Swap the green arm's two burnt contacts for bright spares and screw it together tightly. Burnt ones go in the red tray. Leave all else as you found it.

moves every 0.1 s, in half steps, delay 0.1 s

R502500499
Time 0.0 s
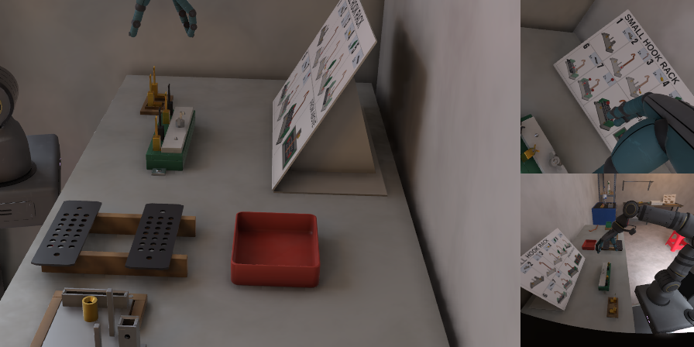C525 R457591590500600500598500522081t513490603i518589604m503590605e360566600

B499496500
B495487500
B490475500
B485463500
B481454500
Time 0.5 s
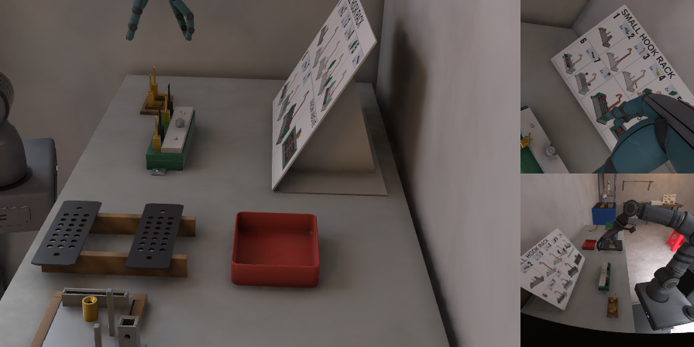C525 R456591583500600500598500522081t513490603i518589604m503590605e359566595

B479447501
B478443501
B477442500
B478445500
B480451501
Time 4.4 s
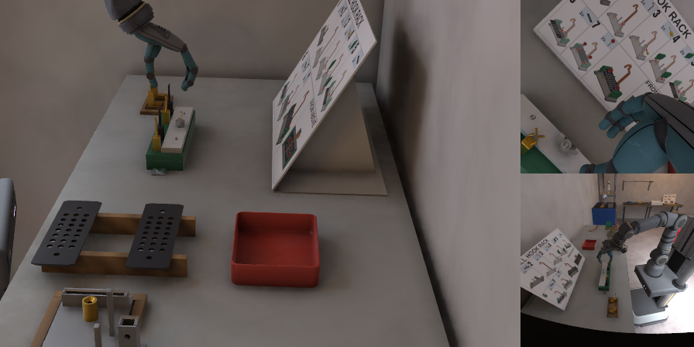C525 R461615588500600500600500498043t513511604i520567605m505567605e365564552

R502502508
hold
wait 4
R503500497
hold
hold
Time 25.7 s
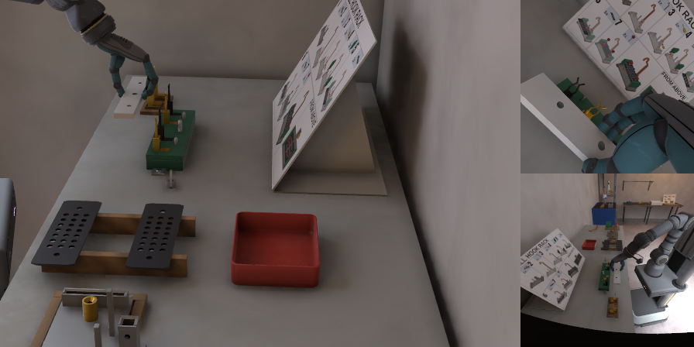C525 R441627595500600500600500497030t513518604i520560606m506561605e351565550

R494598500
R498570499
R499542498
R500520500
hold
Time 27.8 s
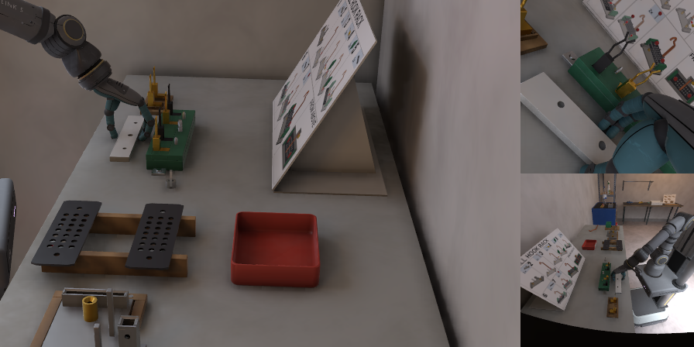C525 R440643595500600500600500497041t513512605i520566606m506566606e354565552

R510430505500506500500
R518406511499512498500
R527392521499518498500
R535392527499524498500
R541402533501528498500
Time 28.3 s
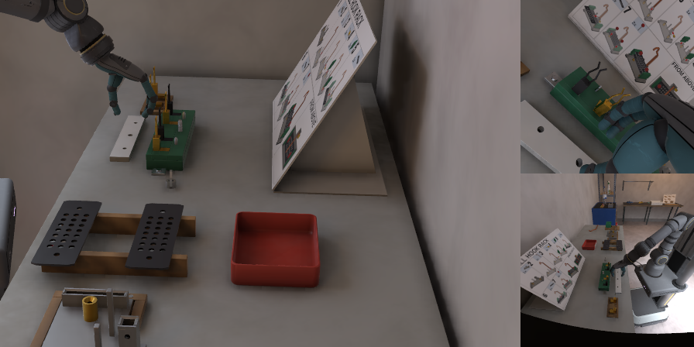C525 R442627598501600500600499490041t513512605i520566606m506566606e355565552

R547424538499532496500
R551450543499536496500
R555478544498538494500
R554502542500538494500
R546518536500532494500
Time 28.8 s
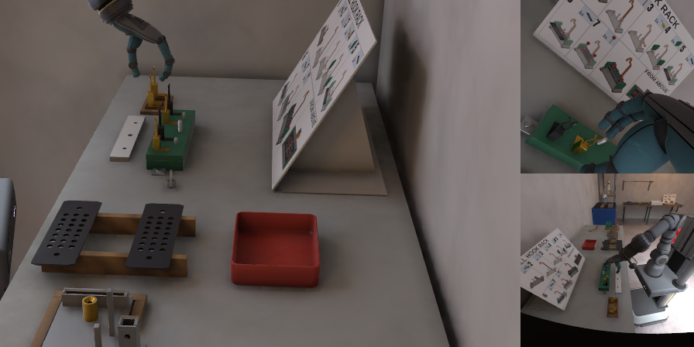C525 R451615605502600498595497470041t513512605i520566606m506566606e369565555

R533526528501524496500
R520524517
hold
R504506501500504500500
hold
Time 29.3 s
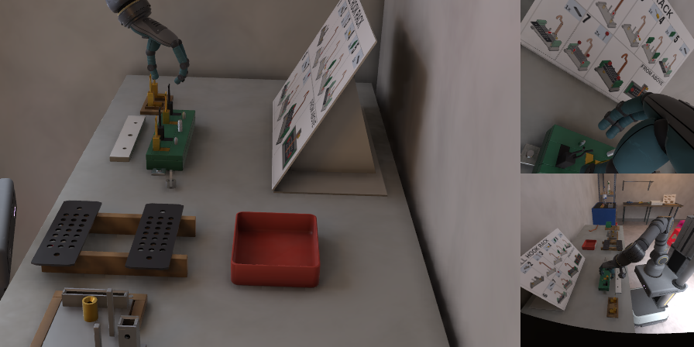C525 R457619610505600498589495455041t513512605i520566606m506566606e382568559

hold
R502500499500500500500
hold
R502502499t500506500i500495500m500494500
R501508498
R501518498i500494500
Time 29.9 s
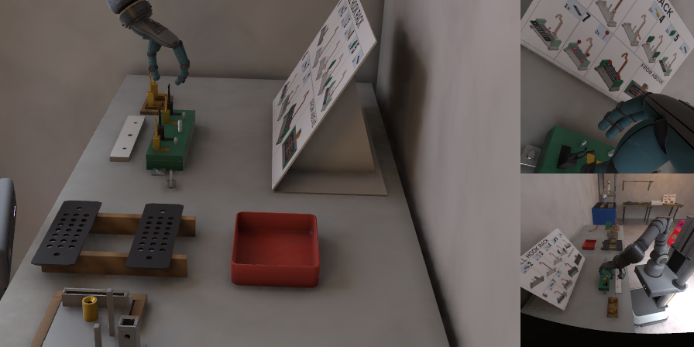C525 R457620610505600498589495455034t513516605i520563606m506562606e382568559

R501530498t500505500i500494500m500495500
R502538499t500504500i500495500m500496500
R502546499t500503499i499497499m500498499
R502548499t501510498i499494499m500495498
R501550498t500502500i500499500m500499500
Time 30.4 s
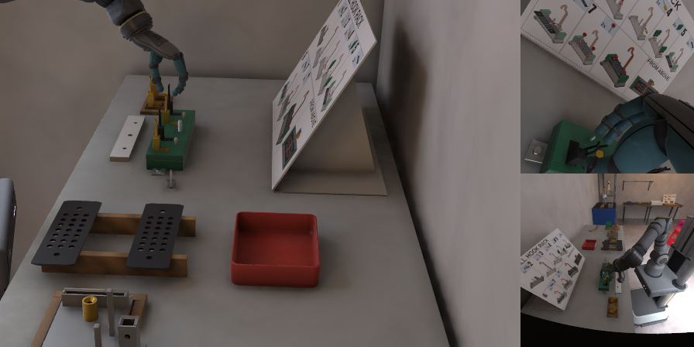C525 R457627610505600498589495455022t513522604i520556605m506557605e383568559

R501542498
R499534498t499497501
R500522500
hold
hold
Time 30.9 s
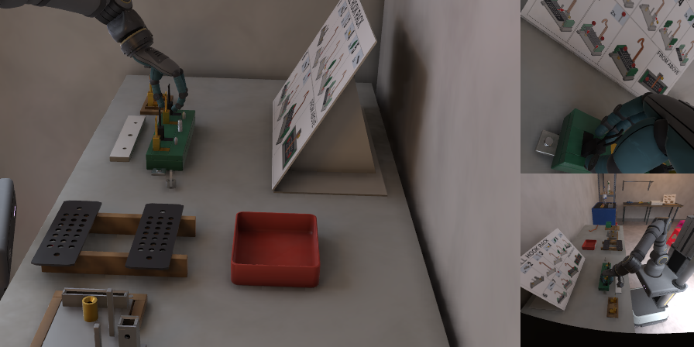C525 R457634610505600498589495455021t513522605i520556605m506556605e385569560

hold
R501500498
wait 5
R501498498
hold
hold
Rt500506500i500494500m500495500
hold
Rt500506500i500494500m500495500
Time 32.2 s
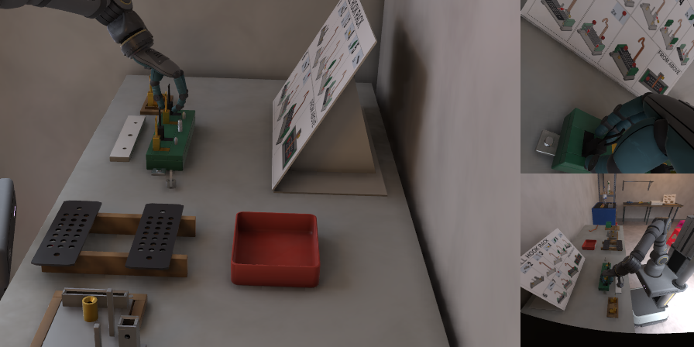C525 R458634610505600498589495455017t513524605i520554606m506554605e385569559

Rt500505500i500494500m500494500
Rt500500499i500494500m500495500
Ri500494500m500494500
Ri499498499m500494499
Ri499498499m500496500
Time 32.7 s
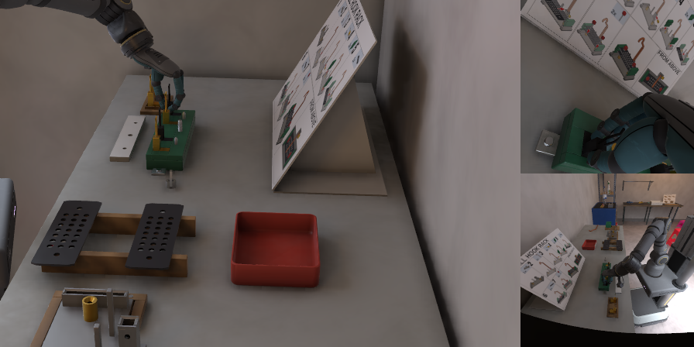C525 R458634610505600498589495455008t512526604i521547606m506547606e385569559

Rt501506499i499496499m500499499
Rt501508499i499495499
R500498500t501507499i499496499
R500492500i499496498
R500476500
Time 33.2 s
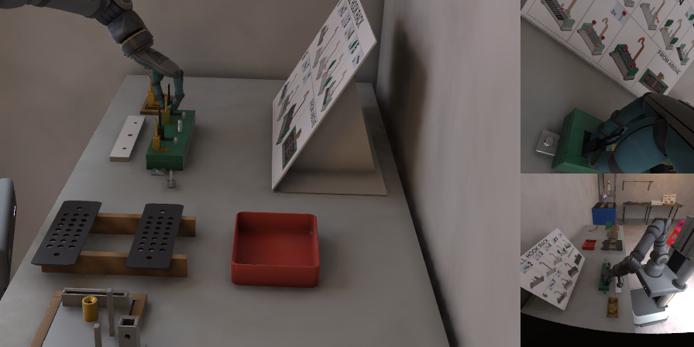C525 R457634610505600498589495455006t512527604i520547606m506545605e385569559

R501454498i499495498
R503424495
R503396491
R510388476t501506498m499499499
R518400451t501507498i499494498
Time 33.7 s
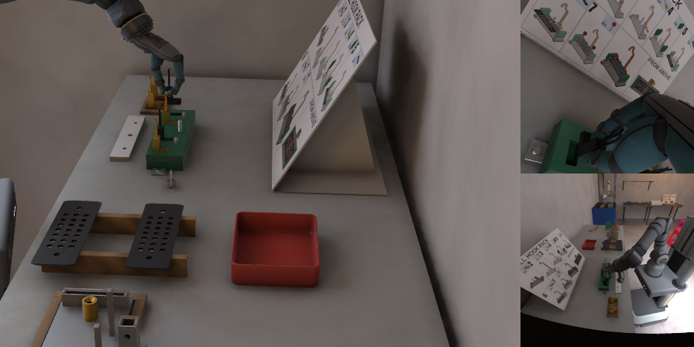C525 R458621609505600498589495455006t512528604i521547606m506545605e382568558

R530426418m500498499
R540454390m500499500
R547478371
R550490362
R551496357
